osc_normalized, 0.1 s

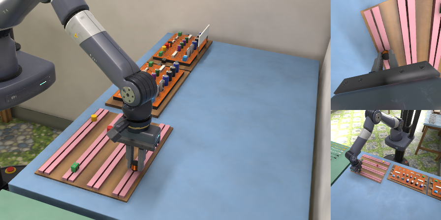R 649 -53 25, -1 0 -100, -98 -20 1, 19. Base. Camera 1107 -740 696, -41 75 -52, 85 52 6

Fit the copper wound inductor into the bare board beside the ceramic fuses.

[0.000, 0.000, 0.031, 0.000, 0.000, 0.000, 1.00, 0.000, 0.000, 0.000]
